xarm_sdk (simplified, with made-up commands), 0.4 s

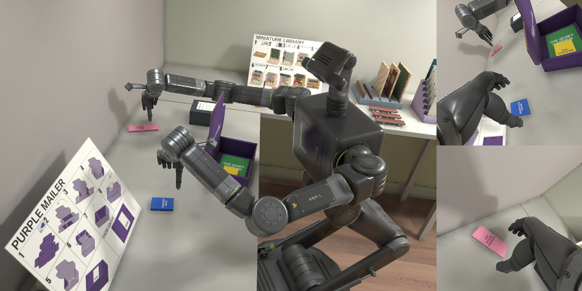R 597 -521 873, 0 0 -100, 8 -100 0, 81, tips 15 -2 124, 21 94 125, 4 95 125, -13 95 122, -27 95 106. L 562 -29 917, -1 0 -100, -1 100 0, 88, tips 15 5 124, 21 -98 125, 4 -98 125, -12 -98 122, -28 -99 105. Base. Camera 734 878 1658, -27 -79 -56, -96 26 9
right.set_servo_cartesian([597.0, -520.9, 872.6, -179.8, 0.2, 4.8])
right.set_gripper_position(718)
right.move_thumb(15.1, -1.6, 124.1)
right.move_index(21.0, 94.5, 125.4)
right.move_middle(3.9, 94.6, 125.2)
right.move_ring(-12.9, 94.9, 121.6)
right.move_little(-27.2, 95.4, 106.4)
left.set_servo_cartesian([561.9, -28.5, 917.1, -179.9, -0.5, -179.7])
left.set_gripper_position(778)
left.move_thumb(14.8, 4.8, 124.5)
left.move_index(21.1, -98.1, 125.5)
left.move_middle(4.1, -97.9, 125.0)
left.move_ring(-12.5, -98.3, 121.6)
left.move_little(-27.8, -98.5, 105.4)
base.move(0.0, 0.0, 0.0)

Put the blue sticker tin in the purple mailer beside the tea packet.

right.set_servo_cartesian([599.4, -533.8, 841.2, -180.2, 0.0, 0.0])
right.set_gripper_position(716)
right.move_thumb(15.1, -1.5, 124.1)
right.move_index(20.9, 93.8, 125.3)
right.move_middle(4.0, 94.1, 125.2)
right.move_ring(-12.9, 95.1, 121.6)
right.move_little(-28.3, 95.8, 106.4)
left.set_servo_cartesian([597.3, -37.2, 849.6, -180.2, -0.1, -191.5])
left.move_thumb(14.9, 4.8, 124.5)
left.move_index(21.0, -98.1, 125.5)
left.move_middle(4.1, -98.1, 125.0)
left.move_ring(-12.4, -98.5, 121.6)
left.move_little(-27.4, -98.3, 105.3)
base.move(-0.2, 0.2, 0.0)
